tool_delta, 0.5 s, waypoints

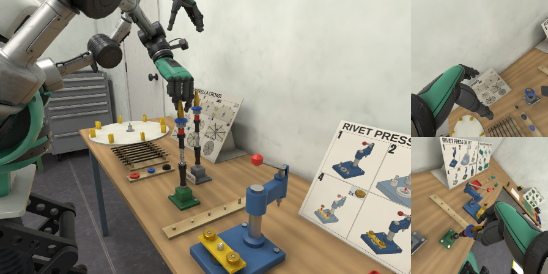R -68 159 742, 0 100 -1, 70 -1 -72, 11, tips 15 28 124, 15 65 125, 6 43 74, -10 40 65, -21 39 60. L -69 -66 1011, 0 100 0, -90 0 -44, 96, tips 15 12 123, 21 -106 124, 4 -106 125, -13 -107 122, -28 -104 102. Base. Camera 468, 0 32 95, 100 1 0

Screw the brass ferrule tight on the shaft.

R499499501500500401499t500500500i500499500m499500500r500500501l500500500 L500500500 B500500500
